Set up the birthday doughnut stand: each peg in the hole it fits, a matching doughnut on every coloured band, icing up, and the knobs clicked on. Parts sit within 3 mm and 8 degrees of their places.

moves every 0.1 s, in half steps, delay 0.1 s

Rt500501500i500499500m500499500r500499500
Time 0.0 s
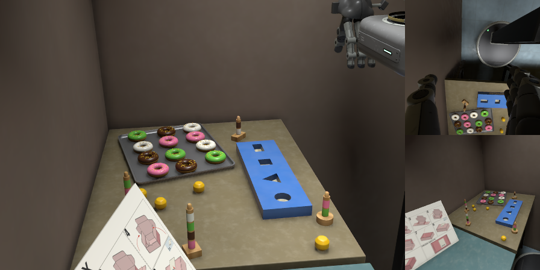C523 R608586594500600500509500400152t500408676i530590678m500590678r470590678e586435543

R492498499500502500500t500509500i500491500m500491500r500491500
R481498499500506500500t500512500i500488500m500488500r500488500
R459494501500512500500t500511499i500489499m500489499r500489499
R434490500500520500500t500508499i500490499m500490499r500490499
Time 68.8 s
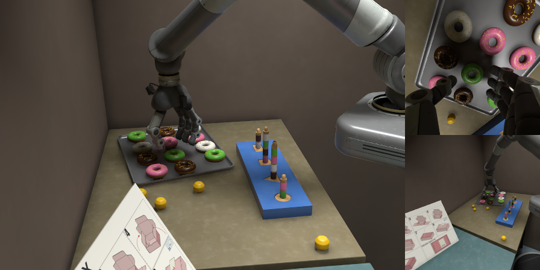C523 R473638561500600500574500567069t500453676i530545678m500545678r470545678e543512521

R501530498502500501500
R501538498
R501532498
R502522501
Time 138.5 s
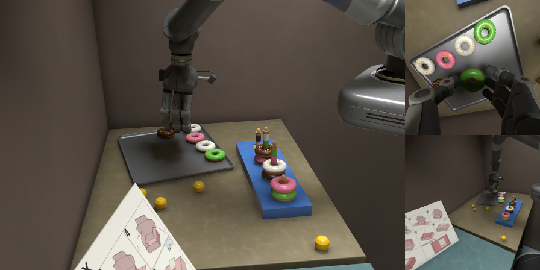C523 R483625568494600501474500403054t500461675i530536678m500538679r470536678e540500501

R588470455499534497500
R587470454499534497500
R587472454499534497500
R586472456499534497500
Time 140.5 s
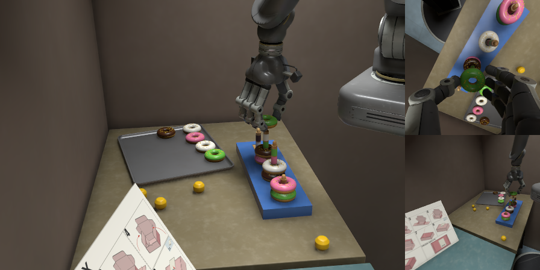C523 R538615540497600504418500443054t500461675i530536678m500538679r470536678e579474483

R500552500
R500556500
R500544500
R502526501
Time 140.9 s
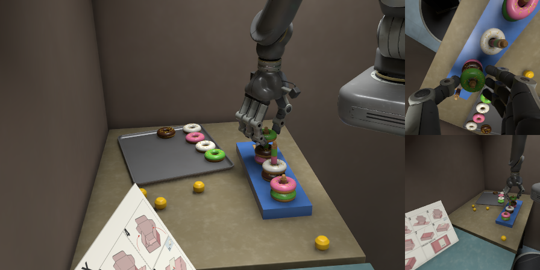C523 R538626540498600504418501443054t500461675i530536678m500538679r470536678e568479485

R502512501
R500506500t500502500
R500504500t500501500m500499500
Rt500499500i500501500m500501500r500501500
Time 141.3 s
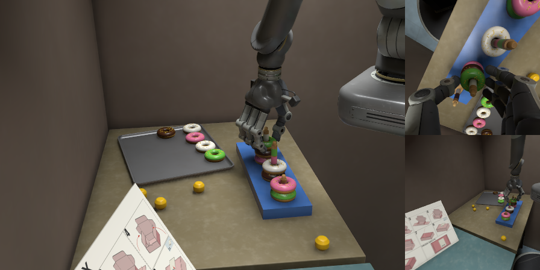C523 R538629540497600504418500443054t500461675i530536678m500538679r470536678e566480486

Rt500498500i500503500m500502500r500503500
Rt500496500i500504500m500504500r500504500
Rt500495500i500505500m500505500r500505500
Rt500493500i500507500m500506500r500508500
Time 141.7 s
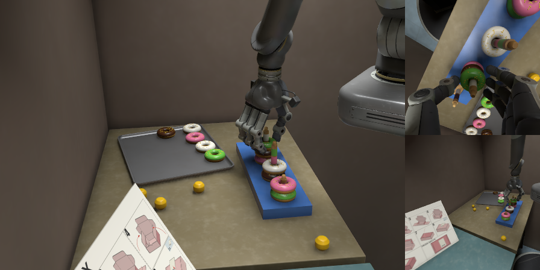C523 R538629540497600504418500443059t500458675i530539678m500541679r470539678e566480486

Ri500506500
hold
hold
hold
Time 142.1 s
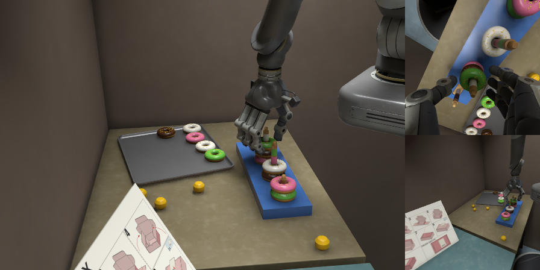C523 R538629540497600504418500443070t500453675i530545678m500546679r470546678e566480486

hold
R500490500
R497478501
R490472509
R475474520m500500499r500499500
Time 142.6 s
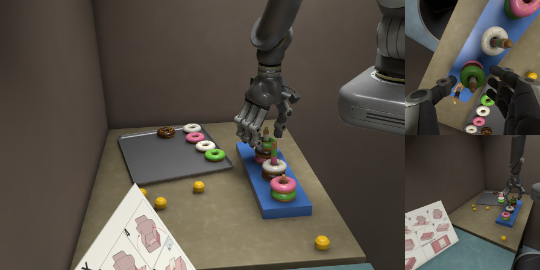C523 R537625541497600504418500443070t500452675i530545678m500546679r470546678e569478485

R452486535498500499500
R435498550
R425510559498500499500
R423516560498500499500
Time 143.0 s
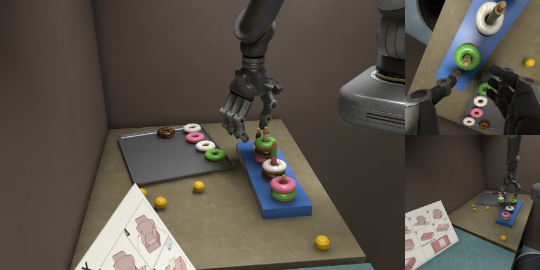C523 R524624551498600503418500443070t500452675i530545678m500546678r470545678e559484489

R423522560498500499500
R423524560497500501500
R423526560497500501500
R425528559
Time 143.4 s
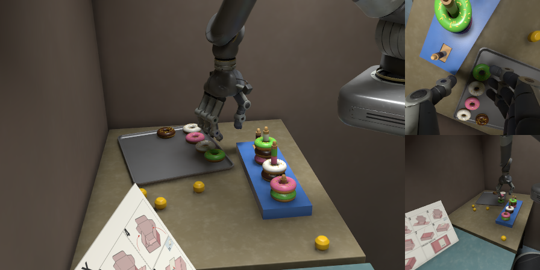C523 R507630564499600501418500443070t500452675i530545678m500546678r470545678e544496498

R433530549497500501500
R446530539
R466526525
R485520511
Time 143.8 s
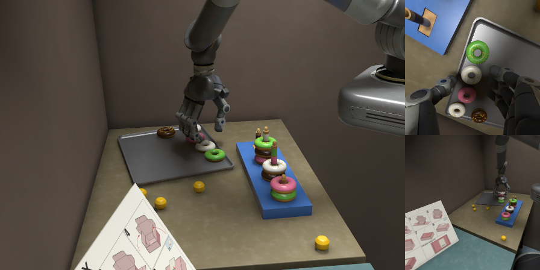C523 R496636574500600499418499443070t500452675i530545678m500546678r470545678e535506507

R497512503
hold
hold
hold
